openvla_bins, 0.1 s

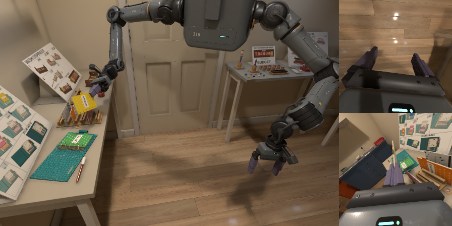R -384 -93 912, -21 67 -71, -90 15 40, 2. L 383 235 761, -12 88 45, -99 -10 -6, 94. Base. Camera 1361, 1 -83 -55

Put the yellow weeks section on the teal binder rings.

129 133 122 122 141 128 0 128 128 128 128 128 128 255 128 128 128
